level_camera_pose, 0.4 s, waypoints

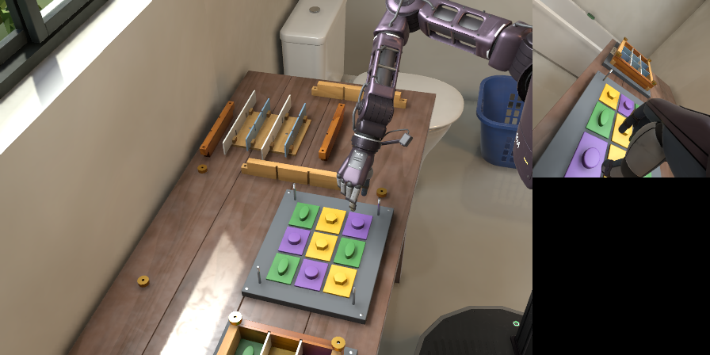R 139 967 982, 1 100 0, -54 0 -84, 26, tips 12 13 104, 13 66 105, 5 37 62, -8 34 55, -18 32 49. Base. Camera 1076, -5 67 74, 100 7 0
R535742495501600500446500416026t500500500i500500500m500500500r500500500l500500500 B500500500

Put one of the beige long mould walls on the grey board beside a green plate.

R535742496501600500446500416028t500498501i501503501m500500504r500500499
